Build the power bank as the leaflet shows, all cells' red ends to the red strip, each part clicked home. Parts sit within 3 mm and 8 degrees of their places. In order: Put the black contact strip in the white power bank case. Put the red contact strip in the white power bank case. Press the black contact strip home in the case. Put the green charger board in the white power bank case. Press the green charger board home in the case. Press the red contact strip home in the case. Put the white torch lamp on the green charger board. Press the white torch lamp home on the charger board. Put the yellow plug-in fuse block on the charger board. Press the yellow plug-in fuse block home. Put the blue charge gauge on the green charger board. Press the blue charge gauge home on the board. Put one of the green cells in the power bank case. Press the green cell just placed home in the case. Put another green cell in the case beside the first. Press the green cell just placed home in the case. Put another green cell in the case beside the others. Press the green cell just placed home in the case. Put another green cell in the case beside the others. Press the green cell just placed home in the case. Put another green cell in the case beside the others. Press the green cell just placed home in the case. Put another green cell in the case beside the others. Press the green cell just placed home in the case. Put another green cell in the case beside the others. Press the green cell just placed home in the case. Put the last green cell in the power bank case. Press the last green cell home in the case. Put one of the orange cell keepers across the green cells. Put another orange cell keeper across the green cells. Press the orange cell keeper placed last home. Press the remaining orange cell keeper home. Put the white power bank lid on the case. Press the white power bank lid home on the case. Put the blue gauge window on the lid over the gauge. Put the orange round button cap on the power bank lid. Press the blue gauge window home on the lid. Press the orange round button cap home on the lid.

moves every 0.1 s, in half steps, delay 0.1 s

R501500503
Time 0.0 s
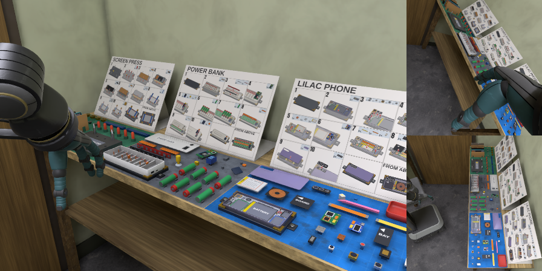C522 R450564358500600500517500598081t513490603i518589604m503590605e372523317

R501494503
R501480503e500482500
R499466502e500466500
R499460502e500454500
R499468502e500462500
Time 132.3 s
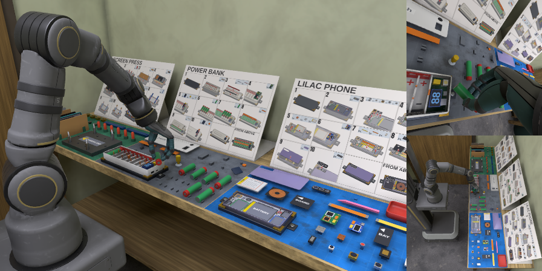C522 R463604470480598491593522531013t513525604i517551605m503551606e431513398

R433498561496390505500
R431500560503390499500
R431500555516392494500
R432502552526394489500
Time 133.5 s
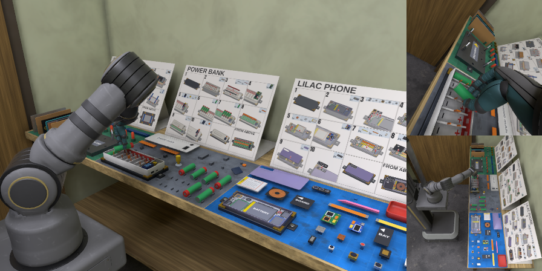C522 R429607498503600501441501580013t512526604i517551605m503551606e465536406

R477524518502462501500
R488524508500480500500
hold
R500508500500498500500
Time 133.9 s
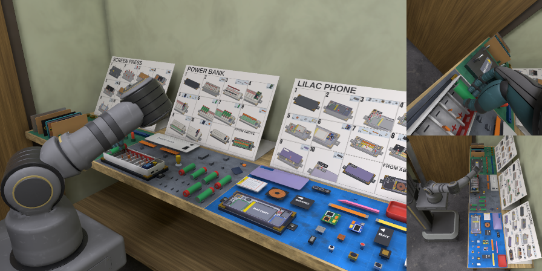C522 R424611502502600503420500560013t512526604i517551605m503551606e469548415

hold
hold
R501500498t500505499i500497500m500498499
R501498498t500502500i500499500m500499500
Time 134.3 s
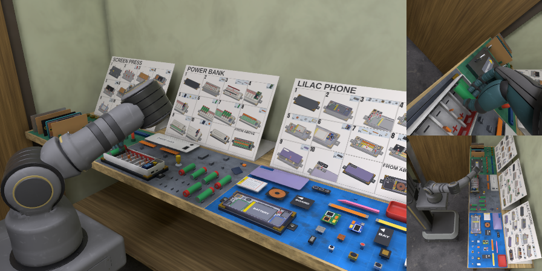C522 R424612502502600503419500559013t512525604i517551605m503551606e469548415

Rt500499500i500501500m500501500
R500494500500504500500t500499500m500501500
R504488506497530497500t500498500i500502500m500502500
R505484513492560494500t500493500i500507500m500509500
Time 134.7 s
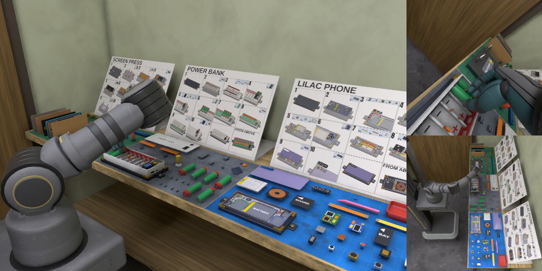C522 R424612502502600503419500559014t512525605i517552605m503552606e469548415

R507488520486592492500t500488500i500512500m500513500
R509494525483610493500t500491500i500511500m500511499
R514496530483622495500e374412527
R515494530483622499500
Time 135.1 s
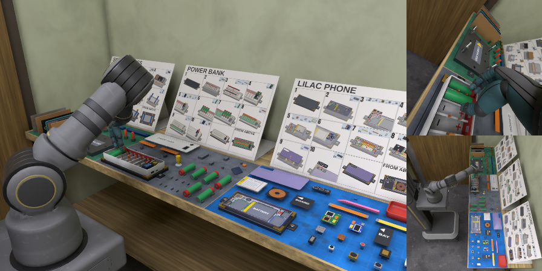C522 R425610505505600493453509588035t512515605i517562605m503563606e457534416

R514500528487610501500t501499500
R512508523490590502500
R507516514493558501500
R504520506
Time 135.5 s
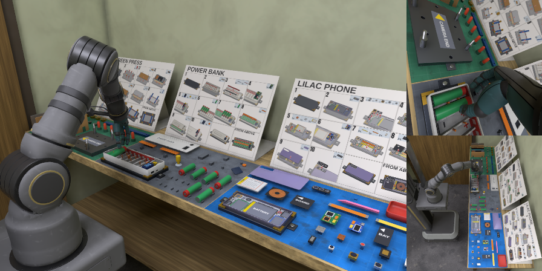C522 R426611509497598482515518597039t513513605i517565605m503565605e440526421

R502522501
R501524498
R502530496
R502532496
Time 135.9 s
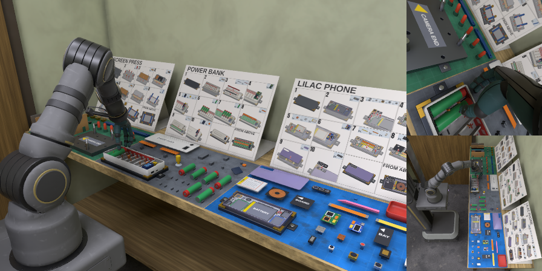C522 R427613510495598481527519594040t512513604i517565605m503565605e438527424

hold
hold
hold
R502500496t501503500i500497500m500498500
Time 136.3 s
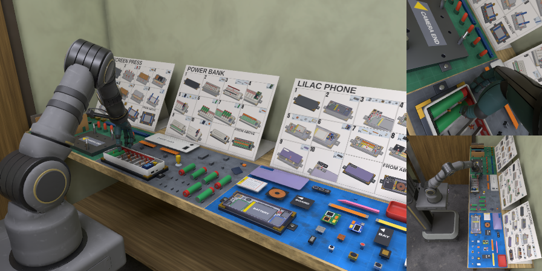C522 R427614510494598481527520594040t512512604i517565605m503565605e438528425

R503476493503498499500t501505500m500499500
R520462478505490498500t503522496i500486497m500493499
R539454458507478499500t504538486i500475492m501486496
R569462429507462499500t506543477i499470487m501482494
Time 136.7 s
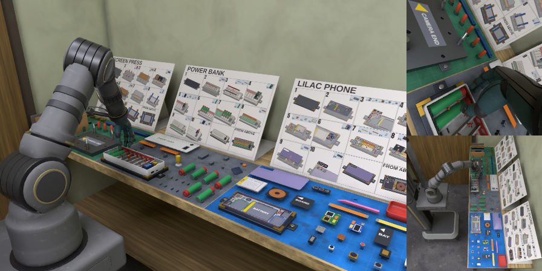C522 R428612509495598481525520595029t513520604i517559605m503563605e438527423

R591470408509450499500t499485504i500511503m500503502e563470397
R608480394509442499500t499475508i500515504e583486381
R614486385509438499500e598510372
R616490384508436501500
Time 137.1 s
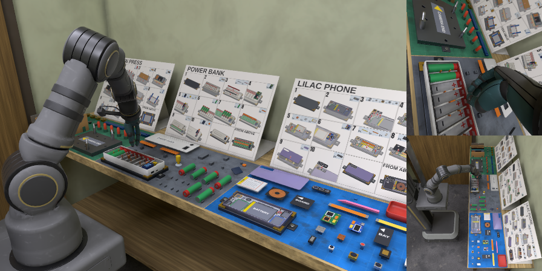C522 R441606496500599485501515599015t513529602i518556605m504557605e447521407

R616492384510436502500
R616492384511436505500
R619494383510436507500
R619496383510436507500
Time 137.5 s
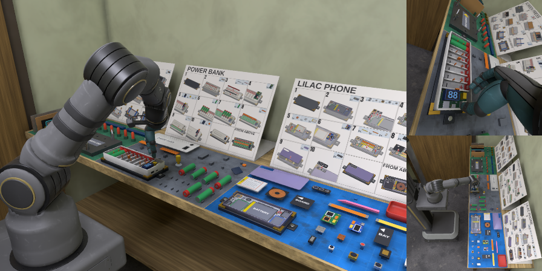C522 R460606477504600491465510593031t513518604i518561605m504561606e464529385

R618500385508436506500
R611512391506440507500
R599526401506446507500e532582459
R574546427504460506500e526570479
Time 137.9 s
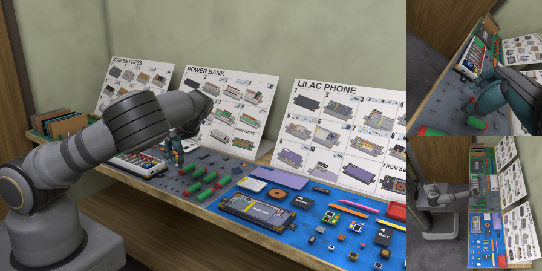C522 R480605458503600498434503575031t513518604i518561605m504561606e474544368

R546556454503474503500e521554492
R523546477499488502500e513534499
hold
hold
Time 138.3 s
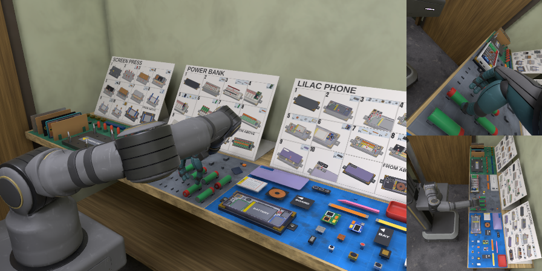C522 R489613448500600501421500562031t513518604i518561605m504561606e477554365

hold
hold
R501518503500498500500
R501532503
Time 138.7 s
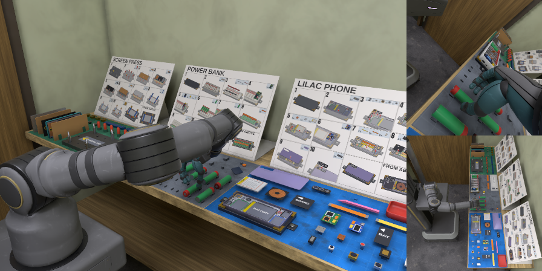C522 R490614448500600500421500562031t513518604i518561605m504561606e477555365

R499532502
hold
hold
hold
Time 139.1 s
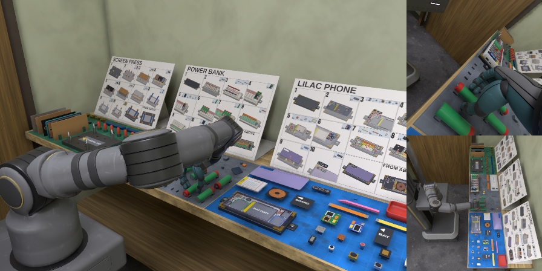C522 R489619448500600500421500561031t513518604i518561605m504561606e478557366

hold
Rt500505500i500495500m500494499
hold
Rt500505500i500495500m500494500
Rt500504500i500495500m500495500
Rt500504500i500495500m500495500
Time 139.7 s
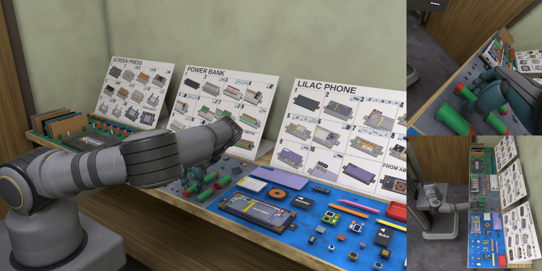C522 R489619448500600500421500561021t513522604i518556605m504555605e478557366

Ri500495500m500497500
Rt500504500i500495500m500501500
R503500499t500502499i499498499m500498499
Rt500506498i499496498m500496498
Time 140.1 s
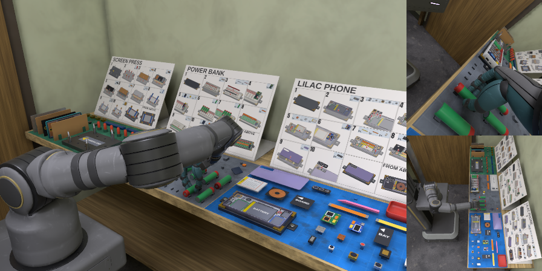C522 R489619448500600500421500561015t513525605i518552606m503553606e478556366

hold
R502494501
R502486501m500497499
R502472501
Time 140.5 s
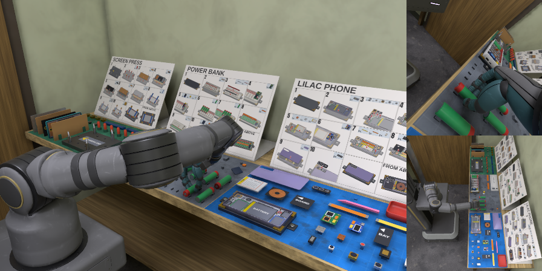C522 R490618448500600500421500561014t513526604i517552605m503552605e478556366

R500458500
R498456499
hold
R500486500
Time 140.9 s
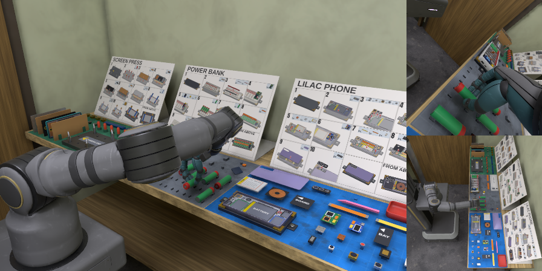C522 R490612448500600500421500561014t513525604i517552605m503552605e477554366

hold
hold
hold
R486474513497520497500
R469452526494544493500
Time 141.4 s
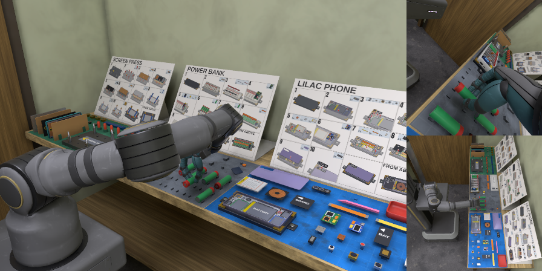C522 R490611448500600500421500561014t513525604i517552605m503552605e477553366

R449450544488572488500
R436466553482590486500
R430484562479602489500
R427494565478606491500
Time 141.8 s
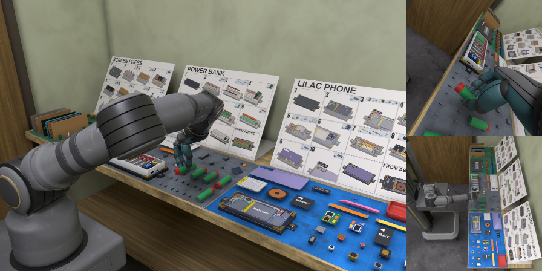C522 R483604454505600493446509584014t513525604i517552605m503552605e470540365

R429500565476608494500
R429500565479608498500e381406617
R431498564483608499500e386434610
R432496562491610501500e402460593
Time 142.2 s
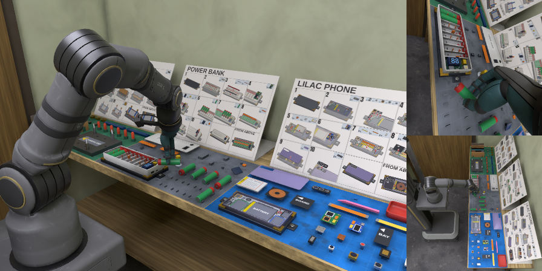C522 R470604464499597476504524597014t513525604i517552605m503552605e452519382

R432494562498610499500e420478577
R430494562507610494500e440490564
R427496558513608486500e453498558
R426500556519606476500e469508563
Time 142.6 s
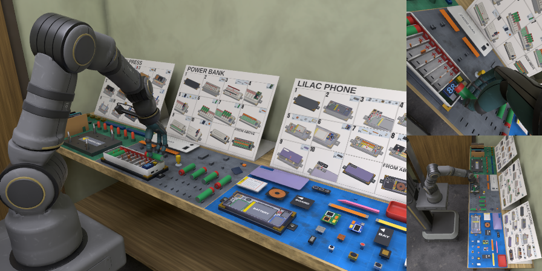C522 R458604474484596477561528574014t513525604i517552605m503552605e438514396

R426502556518606468500
R427506560515606465500
R426510562508608471500
R424516561503608477500
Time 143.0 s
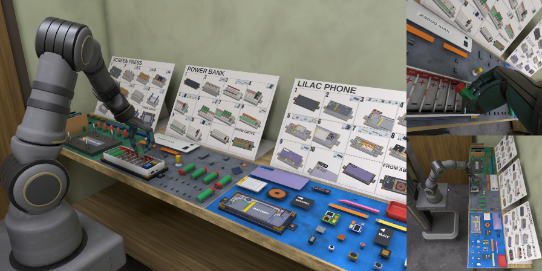C522 R446604484491599494596511526014t513525604i517552605m503552605e434517409

R426520558499608487500
R429522555499602493500
R443522543499584497500
R458520532499562497500
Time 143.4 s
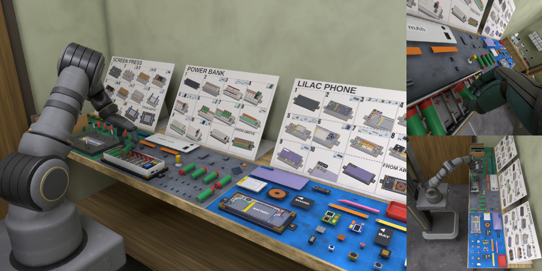C522 R434607495498600498593501464014t513525604i517552605m503552605e431533432

R477520518500536500500
R490522509
R497516501502506501500
hold
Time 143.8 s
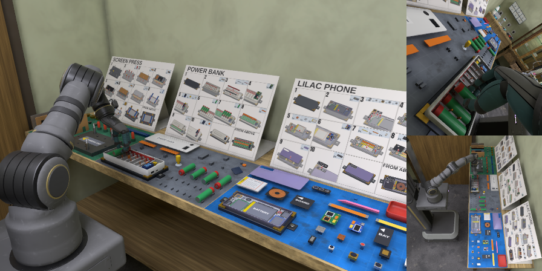C522 R428611499499600497580500440014t513525604i517552605m503552605e426544440

hold
hold
R502498501t500504499i500497499m500499500
Rt500501500i500499500
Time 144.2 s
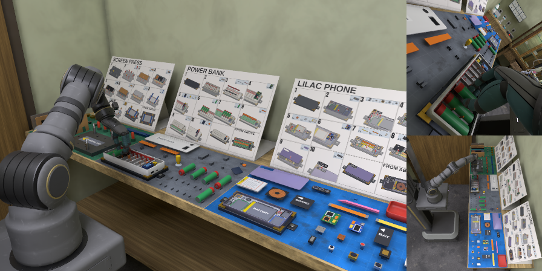C522 R428612499499600498579500439014t513525604i517552605m503552605e426544441

R502496501t500499500i500501500m500501500
R504494500500494500500t500499500i500502500m500501500
R507488503503470503500t500498500i500502500m500502500e516476483
R515484506505440509500t500496500i500505500m500506500
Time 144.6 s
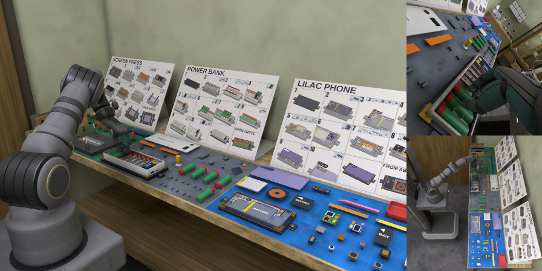C522 R429612499498600498581500441017t513524604i517553605m503553605e426544441

R521484511507410514500t500490500i500510500m500511500
R525490513507390518500t500491500i500510500m500511500
R526496515505378519500m500507500
R526500515502378520500t500497500e554452434
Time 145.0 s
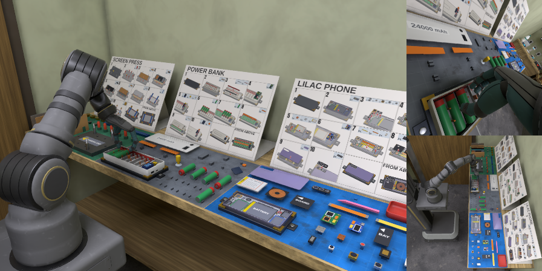C522 R432610501491600499599509488036t513515604i518563605m503564605e431535433

R522506514499396517500e552472450
R518514510499420513500i500501500e545488467
R510520507499450508500
R506522502500476504500
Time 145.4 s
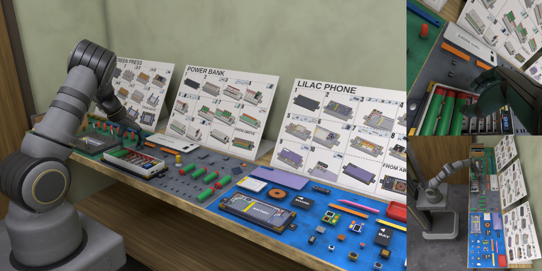C522 R435611503484598491588518544039t513513604i518565605m503566605e439528424

R502522501
R503524499
R501528498
R501530498
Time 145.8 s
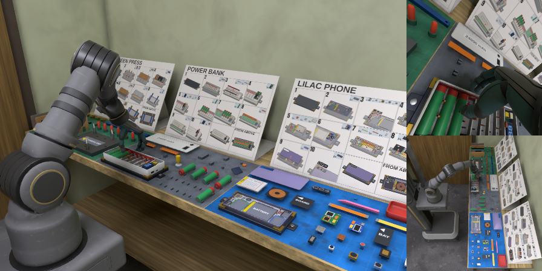C522 R435614504483598490584519550041t513512604i518566605m503566605e441529424

hold
hold
R500524496t501503501
R500524496
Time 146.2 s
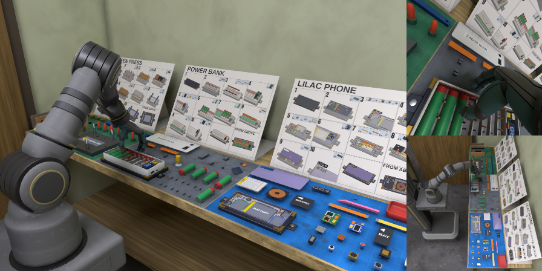C522 R435615504482598490584520550042t512511604i518566605m503566605e442530425

Rt501504501
Rt501504501
R500512496t501506501i500496500m500496500
R500488496t501505500
R510470487501506494500t500505500
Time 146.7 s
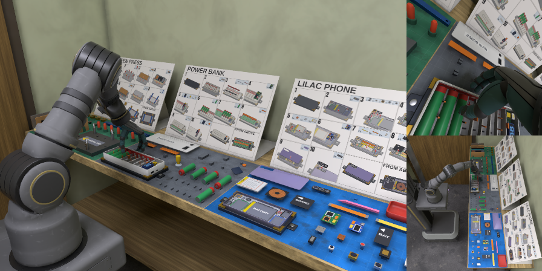C522 R435614504481598490584521550039t513512605i518564605m503564605e442530425

R528458470503516493500t500505500
R554454445503530493500t500511498i500493499m500496499
R580464419503544493500t500501500i500499500m500499500
R601472400504554491500t500499500e491454429
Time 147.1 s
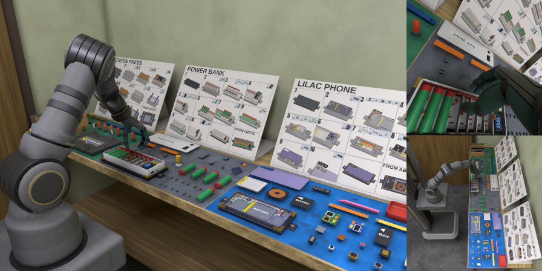C522 R440608498484598493589518541026t513521604i518558605m503560605e440525420

R612480389502560490500
R616488384502562490500
R617494382500564489500
R617496382499564491500
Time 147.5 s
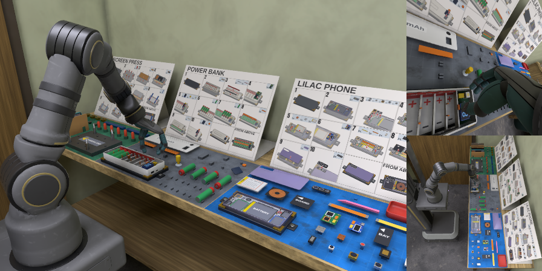C522 R459605480488599500599512509030t513518604i518560605m503561605e438518408

R617498382498564490500
R616498384496564490500
R616500384496564490500
R612506389496562490500
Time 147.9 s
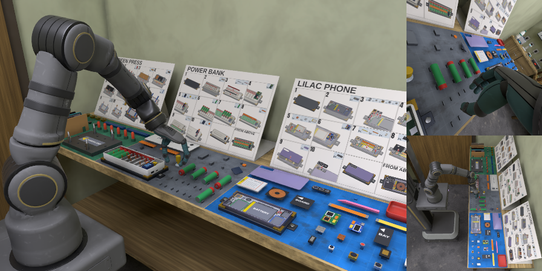C522 R479605461494600502596506472030t513518604i518561605m503561605e436515401

R605518395495556491500
R586534415494546493500e545518502
R559552443495532496500e551522508
R533552468497518497500
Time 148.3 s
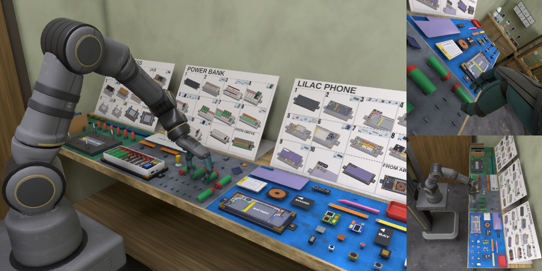C522 R496609444499600500582501443030t513518604i518561605m503561605e440516400

R514536487
hold
hold
hold
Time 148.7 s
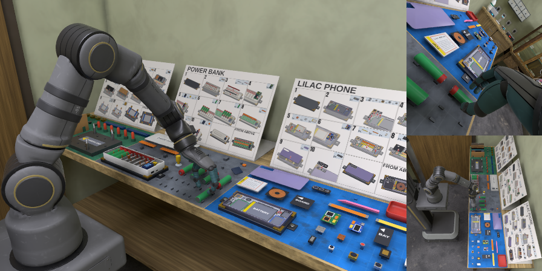C522 R498614441500600500579500439030t513518604i518561605m503561605e446519402

hold
R501516503
R501530503
R502530501
R502518501
